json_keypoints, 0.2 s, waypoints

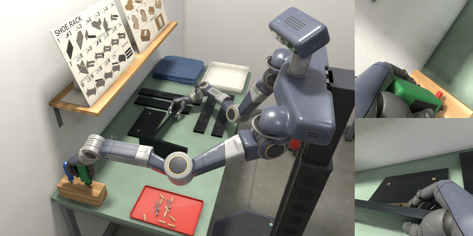R 567 -278 47, 7 84 -54, 100 -6 4, 9, tips 18 36 124, 25 60 125, 3 60 124, -13 60 121, -27 60 109. L 735 329 159, 1 9 -100, -93 37 2, 33, tips 29 -23 123, 21 -73 126, 4 -67 125, -12 -59 120, -28 -67 109. Base. Camera 131 1002 1093, 24 -75 -62, -95 -31 0
{"right": {"points": [559.3, -378.3, 112.0, 553.0, -277.2, 46.2, 582.0, -278.8, 47.3], "thumb": [17.6, 36.2, 124.0], "index": [25.0, 60.3, 124.7], "middle": [3.3, 60.3, 124.2], "ring": [-12.7, 60.4, 120.8], "little": [-26.5, 59.8, 109.0]}, "left": {"points": [733.6, 318.3, 278.1, 710.7, 338.5, 159.1, 759.6, 319.0, 158.0], "thumb": [29.3, -22.5, 123.3], "index": [20.8, -73.2, 125.8], "middle": [3.8, -67.2, 124.8], "ring": [-12.3, -59.5, 119.8], "little": [-27.9, -66.7, 109.4]}, "base": [0.0, 0.0, 0.000]}

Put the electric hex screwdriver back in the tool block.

{"right": {"points": [559.0, -373.5, 98.8, 554.9, -272.4, 33.5, 574.8, -273.5, 33.6], "thumb": [23.0, 84.2, 92.1], "index": [19.5, 36.6, 113.8], "middle": [4.5, 46.5, 118.0], "ring": [-12.1, 54.6, 119.0], "little": [-27.0, 57.8, 108.6]}, "left": {"points": [735.3, 317.9, 277.0, 718.9, 335.5, 157.9, 754.7, 321.3, 157.1], "thumb": [29.3, -35.5, 120.3], "index": [19.8, -64.2, 123.8], "middle": [3.8, -63.2, 122.8], "ring": [-12.3, -59.6, 119.9], "little": [-27.9, -66.6, 109.3]}, "base": [0.0, -0.1, -0.001]}
